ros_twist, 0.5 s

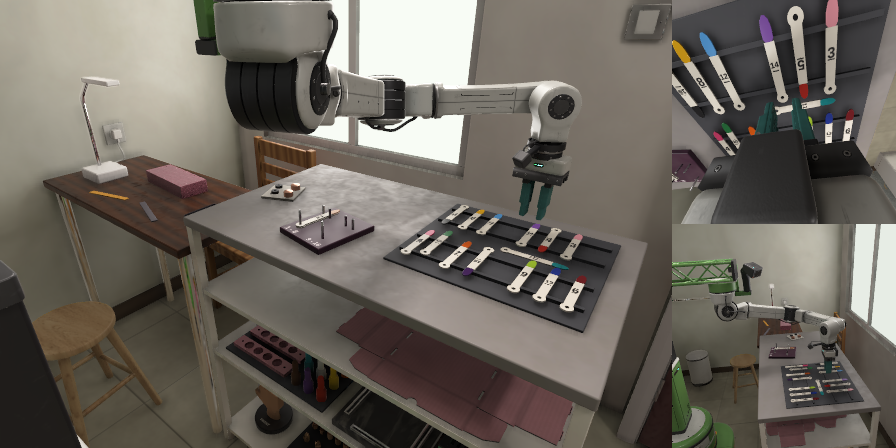R 832 -227 941, 0 0 -100, -4 -100 0, 24. Base. Camera -81 -412 1321, 71 56 -44, 61 -79 -1

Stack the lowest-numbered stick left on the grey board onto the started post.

twist: {linear: {x: 0.062, y: -0.152, z: -0.060}, angular: {x: 0.01, y: 0.00, z: 0.05}}
gripper: {position: 0.024}
cmd_vel: {linear: {x: 0.000, y: 0.000}, angular: {z: 0.000}}
